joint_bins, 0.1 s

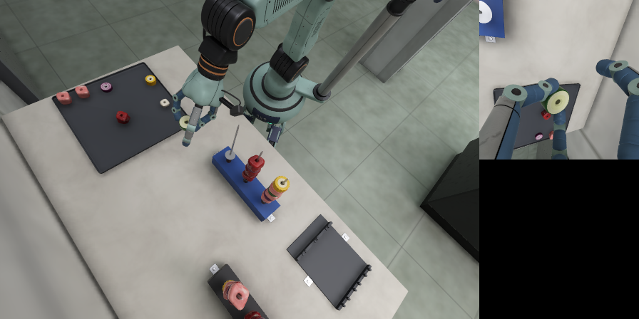R joints 25 -3 87 9 59 24, 494 -186 255, 39 -13 -91, 57 -74 35, 58, tips 0 -9 146, 50 29 147, -38 23 147. Torso joints 63. Base. Camera 773 -45 743, -44 0 -90, -32 93 16

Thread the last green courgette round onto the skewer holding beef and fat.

111 123 123 111 135 157 78 128 128 128 128 128 128 128 128 128 128 128 128 128
